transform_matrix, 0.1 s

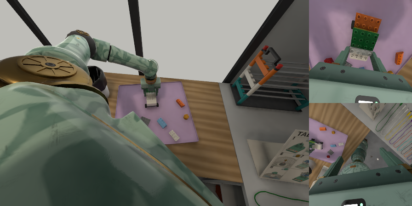R 391 -130 521, 0 0 -100, 0 -100 0, 110. L 385 408 101, -1 1 -100, 80 -61 -1, 62. Base. Head 47 56. Camera 89 52 685, 38 41 -83, 73 -68 0
right matrix: 1.000 0.001 -0.005 0.391 0.001 -1.000 -0.001 -0.130 -0.005 0.001 -1.000 0.521; gripper: 0.110
left matrix: 0.606 0.795 -0.009 0.385 0.795 -0.606 0.007 0.408 0.000 -0.012 -1.000 0.101; gripper: 0.062
base: 0.000 0.000 0.000
head: 0.825 0.980

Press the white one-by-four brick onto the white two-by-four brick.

left matrix: 0.606 0.796 -0.008 0.386 0.796 -0.606 0.007 0.407 0.000 -0.010 -1.000 0.099; gripper: 0.051
head: 0.827 0.980
